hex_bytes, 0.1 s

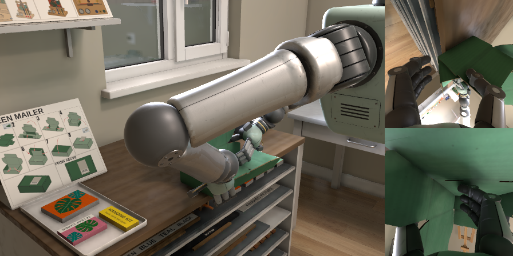R 129 563 1276, -74 58 -35, 53 17 -83, 50, tips 0 -38 145, 23 26 145, 0 30 146, -23 30 147. L 61 538 1009, -4 63 77, -50 -68 53, 71, tips 0 45 145, 23 -43 147, 0 -43 147, -23 -43 147. Base. Camera 1382, 0 34 94, 100 1 0

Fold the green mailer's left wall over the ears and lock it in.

8008008008008008009FA8008008008008008008008008008008008007C386D82082D8488D35E0800800800800800800800800800800800800800800800
